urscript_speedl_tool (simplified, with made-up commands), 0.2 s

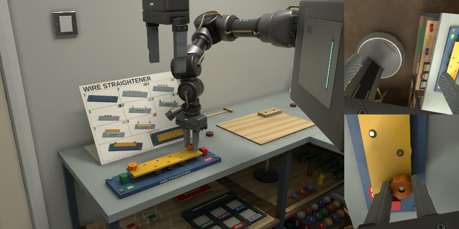R 56 493 1053, 0 100 0, -69 0 73, 28. L -15 112 630, 0 100 1, -43 0 90, 110. Base. Camera 554, -1 33 94, 100 3 0

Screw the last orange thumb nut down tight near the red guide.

right: speedl(in_tool([0.000, 0.000, 0.000, 0.00, 0.00, 2.07]), a=5)
right: rq_move(214)
left: speedl(in_tool([0.000, 0.000, 0.000, 0.00, 0.00, 0.00]), a=5)
left: rq_move(0)
set_base([0.000, 0.000, 0.00])
